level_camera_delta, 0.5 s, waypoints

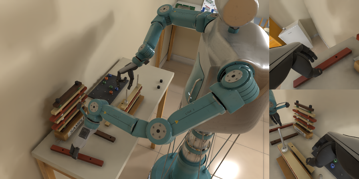R -6 766 918, -1 87 -50, -100 0 3, 19, tips 15 23 124, 15 71 125, 6 43 72. L -194 841 566, -23 97 7, 30 0 95, 34, tips 15 -23 124, 21 -71 126, 4 -71 125. Camera 892, 4 65 76, 100 -6 0

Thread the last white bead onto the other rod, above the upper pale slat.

R493564683500482500499t500500500i500500500m500500502 L500500500t501500500i500500500
